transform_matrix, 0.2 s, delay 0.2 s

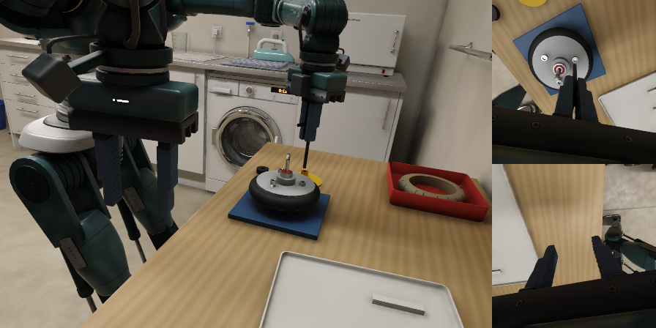R 316 -431 193, -1 -1 -100, -100 0 1, 49. L 484 -75 175, -1 -1 -100, 68 -73 0, 5. Base. Camera 477 -728 371, -15 91 -38, 98 19 6
right matrix: -0.002 -1.000 -0.014 0.316 -1.000 0.002 -0.005 -0.431 0.005 0.014 -1.000 0.193; gripper: 0.049
left matrix: 0.733 0.681 -0.007 0.484 0.681 -0.733 -0.007 -0.075 -0.010 0.000 -1.000 0.175; gripper: 0.005
base: 0.000 0.000 0.000

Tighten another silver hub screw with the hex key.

left matrix: -0.084 0.996 -0.004 0.467 0.996 0.084 -0.009 -0.060 -0.009 -0.004 -1.000 0.176; gripper: 0.000
